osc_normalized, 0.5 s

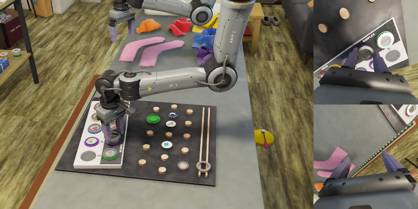R 490 -188 237, 0 0 -100, 57 82 0, 94. L 423 298 71, -1 0 -100, 60 80 -1, 47. Base. Camera 120 1257 859, 13 -82 -56, -99 -15 -1

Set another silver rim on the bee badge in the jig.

[0.000, 0.000, 0.000, 0.000, 0.000, 0.000, -1.00, 0.483, 0.019, -0.100, 0.000, 0.000, 0.000, 0.21, 0.000, 0.000, 0.000]
